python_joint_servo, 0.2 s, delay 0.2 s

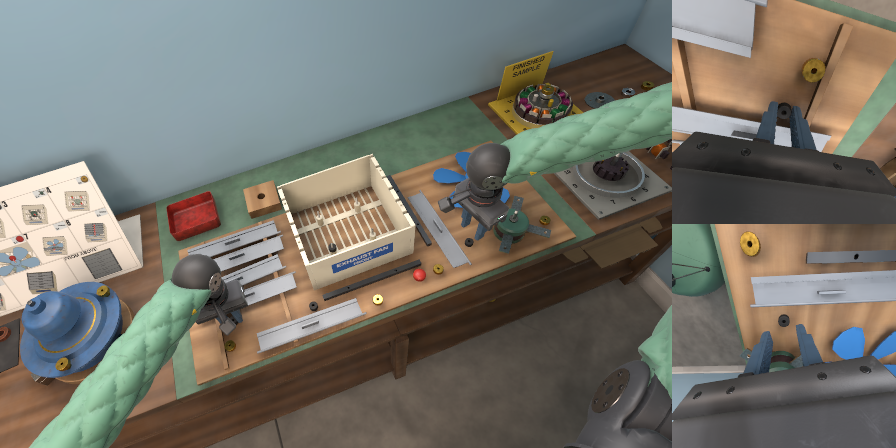R joints 9 121 -17 136 -73 63 -38, 466 -488 78, 0 0 -100, 95 -30 0, 34. L joints 101 28 -104 98 -82 80 -141, 782 14 26, 0 0 -100, 49 87 0, 19. Torso joints 461. Base. Camera 289 65 879, 45 -38 -81, -75 -65 -11
right.servo_j([0.150, 2.113, -0.305, 2.371, -1.270, 1.106, -0.657])
right.gripper.move(0.034)
left.servo_j([1.767, 0.483, -1.811, 1.710, -1.425, 1.393, -2.463])
left.gripper.move(0.019)
torso.move(0.461)
base.move(0.000, 0.000, 0.000)

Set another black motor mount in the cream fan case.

right.servo_j([0.152, 2.113, -0.306, 2.372, -1.270, 1.105, -0.658])
left.servo_j([1.806, 0.470, -1.773, 1.696, -1.381, 1.445, -2.464])
left.gripper.move(0.011)
